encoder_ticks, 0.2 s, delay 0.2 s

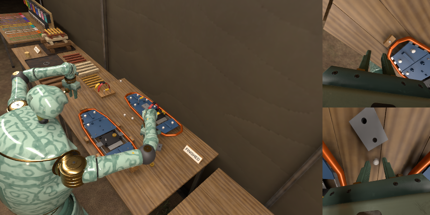R joints 99 30 -87 75 -130 109 90, 618 -190 841, 0 0 -100, -98 -18 0, 33. L joints 110 74 -81 115 143 -129 -72, 453 370 953, 0 1 -100, 34 -94 -1, 29. Torso joints 204. Base. Camera -77 -744 1829, 64 45 -62, 65 -75 12
3176,2390,1061,2906,571,3284,3074,33,3296,2888,1131,3352,3679,582,1223,29,204,0,0,2048

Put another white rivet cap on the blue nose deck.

3171,2389,1061,2903,570,3278,3075,33,3296,2888,1131,3352,3679,582,1223,29,204,0,0,2048
